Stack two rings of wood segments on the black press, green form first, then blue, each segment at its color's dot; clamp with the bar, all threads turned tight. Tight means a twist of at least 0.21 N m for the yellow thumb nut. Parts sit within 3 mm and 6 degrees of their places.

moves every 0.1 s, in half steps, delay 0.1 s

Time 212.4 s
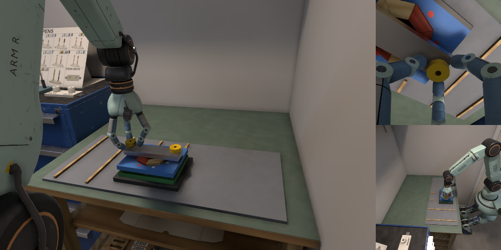C523 R452577404500600500400500509038t500473646i523514647m477513647e449464333

R500500500501384502500
R500500500501386502500t500503500i497498500m503498500
R500500500500384500500t500505500i495497500m505497500
R500500500500386500500i495497500
R500500500500422500500t500505500i496497500m504497500
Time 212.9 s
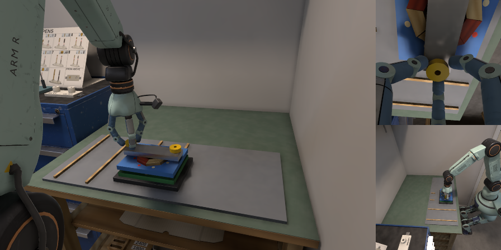C523 R452577404500600500447500415031t500476647i520512647m480512647e449464333

R500500500500470500500t500503499i496497498m504498498
Rt500506497i492495495m509495495
Rt500510495i487492492m514493492
Ri488492493
R500498500500514500500m513494494
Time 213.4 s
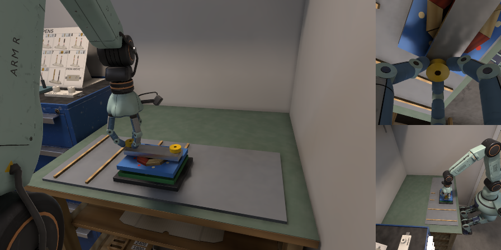C523 R452577404500600500469500405026t500478646i517511646m482510646e449464333

R500498500500558500500
R500498500500600500500
R500498500500616500500i488494494
R500498500499618498500
R502498499499618498500
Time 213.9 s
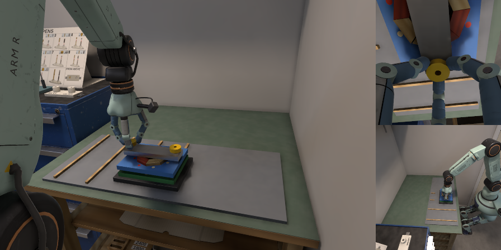C523 R452577404500600500413500451026t500478646i518510646m482511646e449464333

R502498499500616500500
R501498497500618500500i487494494m511492494
R499498498499616498500
R500498500499616498500
R502498499500616500500
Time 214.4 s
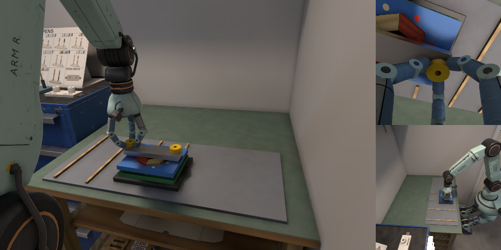C523 R452577404500600500417500556026t500479646i518511646m482510646e449464333

R501498497500618500500
R501498497499618498500
R500498500499618498500
R500498500500616500500
R501498497500616500500
